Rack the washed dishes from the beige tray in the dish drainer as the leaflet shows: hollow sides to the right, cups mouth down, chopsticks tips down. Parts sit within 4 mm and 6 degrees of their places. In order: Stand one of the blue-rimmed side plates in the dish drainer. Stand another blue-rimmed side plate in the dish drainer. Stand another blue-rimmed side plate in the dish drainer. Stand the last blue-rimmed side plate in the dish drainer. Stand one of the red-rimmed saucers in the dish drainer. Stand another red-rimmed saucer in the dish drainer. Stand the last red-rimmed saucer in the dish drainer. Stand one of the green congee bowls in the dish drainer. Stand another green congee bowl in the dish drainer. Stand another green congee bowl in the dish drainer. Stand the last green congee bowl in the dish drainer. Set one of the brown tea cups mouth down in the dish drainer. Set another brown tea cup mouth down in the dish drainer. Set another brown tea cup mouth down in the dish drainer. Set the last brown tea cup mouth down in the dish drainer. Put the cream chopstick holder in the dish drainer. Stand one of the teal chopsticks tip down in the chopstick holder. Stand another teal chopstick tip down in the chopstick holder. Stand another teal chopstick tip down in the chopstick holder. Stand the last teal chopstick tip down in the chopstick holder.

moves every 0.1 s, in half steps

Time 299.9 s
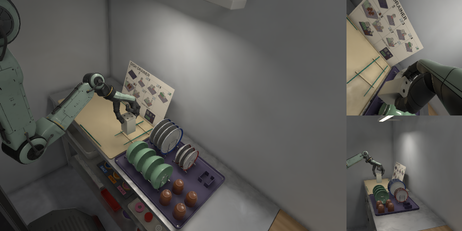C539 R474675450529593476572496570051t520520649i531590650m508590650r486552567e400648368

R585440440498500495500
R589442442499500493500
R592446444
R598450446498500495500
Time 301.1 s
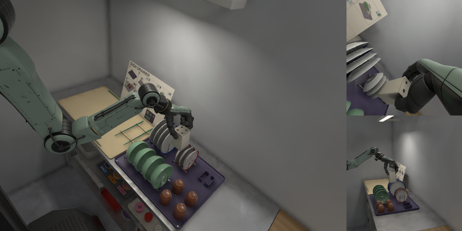C539 R539659417538589476570490571051t520520649i531590650m508590650r486552567e425645380

R605552469501498494500
R599564471501498494500
R590570478
R581576482500500496500
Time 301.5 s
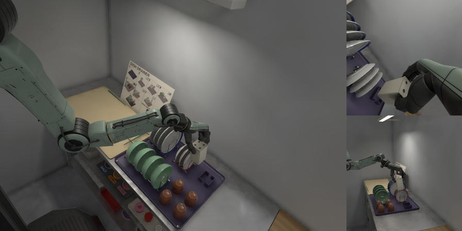C539 R561674411540589476569488571051t520520649i531590650m508590650r486552567e437642380

R573578485501500494500
R563578487501498494500
R552572493
R542562495
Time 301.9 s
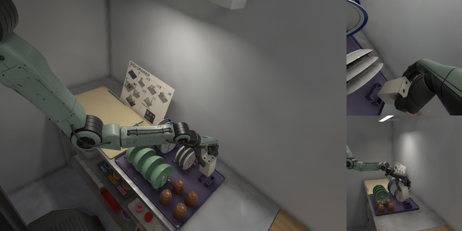C539 R575690408542588476569486571051t520520649i531590650m508590650r486552567e448637380

R531548499
R522536501499500497500
R510520502
hold
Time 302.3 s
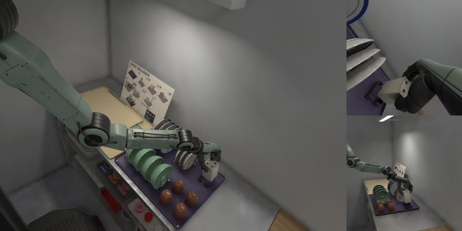C539 R580697407543587476569486571051t520520649i531590650m508590650r486552567e454633381

hold
hold
hold
hold
R500500504
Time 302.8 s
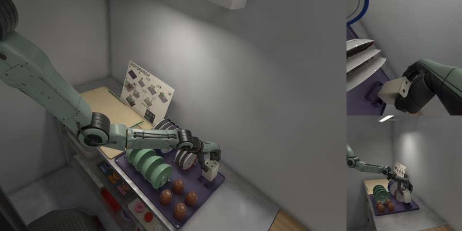C539 R580697407543587476569486571051t520520649i531590650m508590650r486552567e454634381

hold
hold
hold
R498510499501500498500
R498520499
